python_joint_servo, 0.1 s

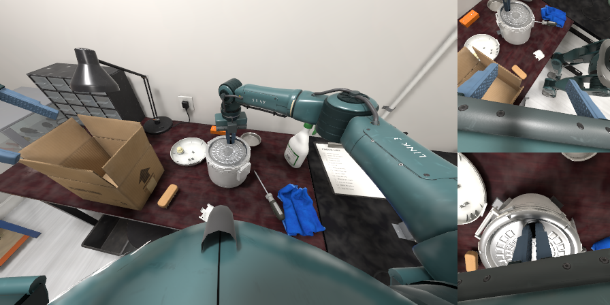R joints 85 7 -95 57 -91 83 46, 565 -31 154, 0 0 -100, 8 -100 0, 8. L joints 96 96 -71 110 -43 89 -55, 334 338 407, 13 -69 -71, -98 -18 -1, 110. Torso joints 403. Base. Head -2 47. Camera 109 -3 580, 68 -3 -74, -4 -100 0
right.servo_j([1.487, 0.120, -1.658, 0.992, -1.593, 1.443, 0.796])
right.gripper.move(0.008)
left.servo_j([1.676, 1.667, -1.244, 1.925, -0.749, 1.560, -0.967])
left.gripper.move(0.110)
torso.move(0.403)
base.move(0.000, 0.000, 0.000)
head.move(-0.044, 0.827)

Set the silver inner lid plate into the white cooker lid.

right.gripper.move(0.003)
